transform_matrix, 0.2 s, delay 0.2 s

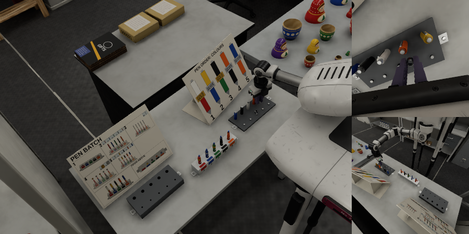R 636 -324 58, 0 0 -100, -23 -97 0, 14. Base. Camera -41 640 1362, 54 -35 -77, -66 -74 -13
matrix: 0.974 -0.227 0.001 0.636 -0.227 -0.974 -0.005 -0.324 0.002 0.004 -1.000 0.058; gripper: 0.014
base: 0.000 0.000 0.000

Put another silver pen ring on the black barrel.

matrix: 0.974 -0.226 -0.001 0.626 -0.226 -0.974 -0.003 -0.248 0.000 0.003 -1.000 0.106; gripper: 0.000
